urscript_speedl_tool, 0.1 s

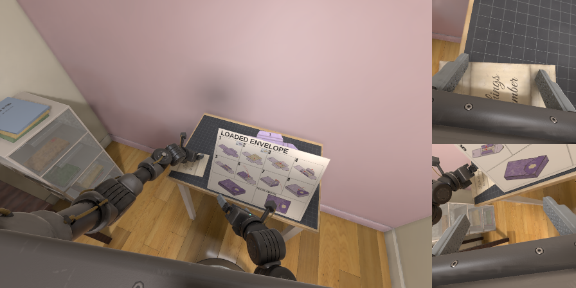R 61 656 232, -29 64 71, 79 58 -20, 110. L -122 816 565, 26 77 58, 92 0 -40, 100. Base. Camera 833, 0 80 61, 100 0 0

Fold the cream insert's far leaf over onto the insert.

speedl(in_tool([0.000, 0.000, 0.000, 0.00, 0.00, 0.00]), a=5) # right
rq_move(0) # right
speedl(in_tool([-0.025, 0.002, -0.019, -0.02, 0.04, 0.08]), a=5) # left
rq_move(23) # left
set_base([0.000, 0.000, 0.00])
